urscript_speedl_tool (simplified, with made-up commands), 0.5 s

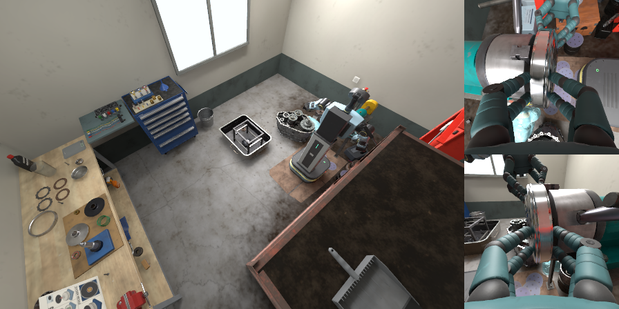R 1383 1740 1396, -44 5 90, 90 -1 44, 29, tips 19 -22 131, 19 23 131, -19 24 131, -19 -22 132. L 1298 1674 1503, 50 80 -32, -70 16 -69, 25, tips 19 19 130, 19 -21 131, -19 -22 131, -19 19 130. Base. Camera 2365, -4 84 54, 100 5 0

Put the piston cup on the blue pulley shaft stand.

right: speedl(in_tool([0.000, 0.000, 0.000, 0.00, 0.00, 0.00]), a=5)
right: rq_move(232)
right: set_thumb([0.000, 0.043, -0.022])
right: set_index([0.000, -0.073, -0.038])
right: set_middle([0.000, -0.073, -0.038])
right: set_ring([0.000, 0.066, -0.038])
left: speedl(in_tool([0.000, 0.000, 0.000, 0.00, 0.00, 0.00]), a=5)
left: rq_move(233)
left: set_thumb([0.000, 0.000, 0.000])
left: set_index([0.000, 0.000, 0.000])
left: set_middle([0.000, 0.000, 0.000])
left: set_ring([0.000, 0.000, 0.000])
set_base([0.000, 0.000, 0.000])
